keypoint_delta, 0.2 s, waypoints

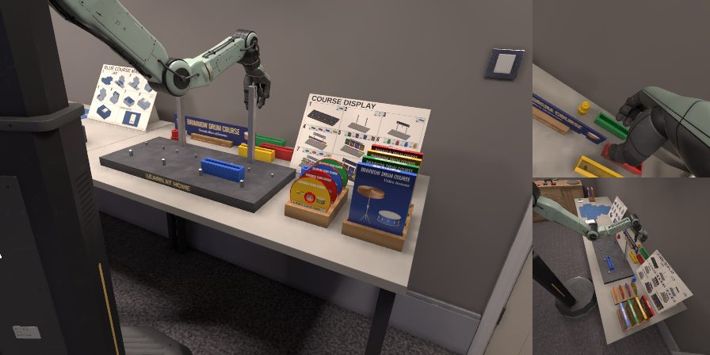R -40 290 1341, -6 100 -5, 50 7 87, 49, tips 20 22 149, 31 90 150, 8 90 150, -14 49 79. Base. Camera 485, 2 41 91, 100 -4 0

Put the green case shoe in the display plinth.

R524491531508504506511497515t500500500r500500499 B500500500
